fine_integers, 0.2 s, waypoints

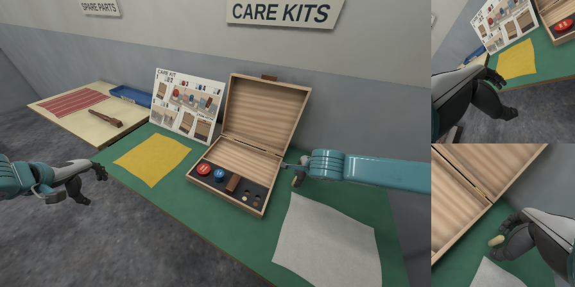R 503 -305 848, 0 0 -100, 87 -50 0, 47, tips 15 15 125, 24 76 126, 6 77 125. L 409 350 934, 0 0 -100, -100 0 0, 61, tips 15 -9 124, 24 -85 125, 6 -85 125. Base. Head 0 43. Camera 164 0 1335, 74 0 -68, 0 -100 0
50278,-30549,84753,-27173,-15745,-41,4663,1519,1492,12450,2371,7647,12552,625,7663,12535,40859,34984,93386,22218,-22182,-12,6130,1528,-876,12438,2376,-8486,12535,621,-8527,12533,0,0,0,-17,7444

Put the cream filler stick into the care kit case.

50244,-30632,84425,-27182,-15733,-51,3296,1519,2392,12450,2371,7147,12552,625,7163,12534,40859,35011,93399,22218,-22181,-11,6167,1537,-848,12438,2373,-8506,12535,703,-8565,12534,1,1,0,-30,7434
